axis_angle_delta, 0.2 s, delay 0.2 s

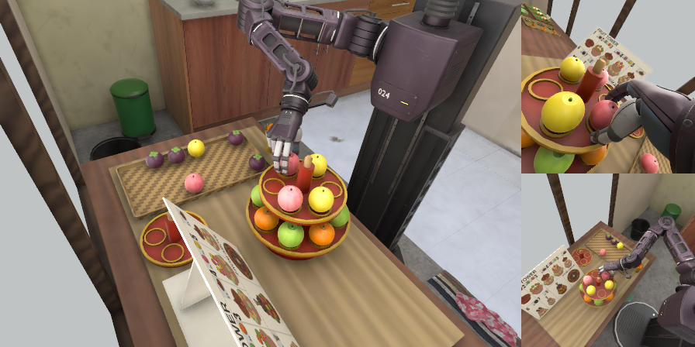R 467 -36 186, 13 26 -96, 92 33 21, 60, tips 13 2 105, 20 75 105, 5 74 105, -9 35 50, -18 34 45. Base. Camera 903 325 659, -51 -53 -67, -75 66 6

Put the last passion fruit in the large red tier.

position: -0.2 -1.1 2.3; gripper: 5.9; thumb: -0.1 0.1 0.0; index: 0.0 0.0 0.0; middle: 0.0 0.1 0.0; ring: 0.0 0.0 0.3; little: 0.0 -0.1 0.2
